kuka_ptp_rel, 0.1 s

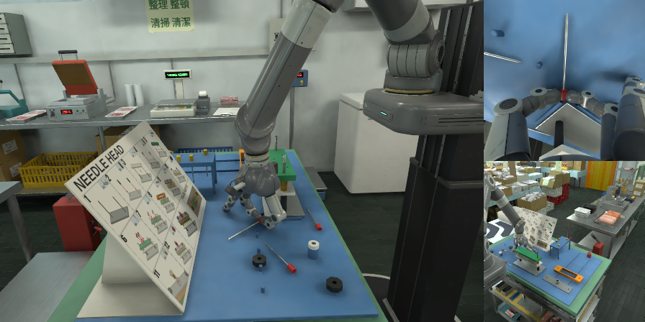R joints -44 52 -22 108 -141 -35 -119, 503 192 18, -5 -9 -100, 65 -76 3, 7, tips 0 -18 157, 30 113 166, 0 13 159, -30 105 171. Torso joints 884. Base. Camera 541 902 458, 1 -94 -35, -100 0 -3

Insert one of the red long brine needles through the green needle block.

PTP_REL {A1 -1.54, A2 -0.82, A3 -1.72, A4 -0.95, A5 -1.13, A6 -4.35, A7 2.67}
GRIP(0.0)
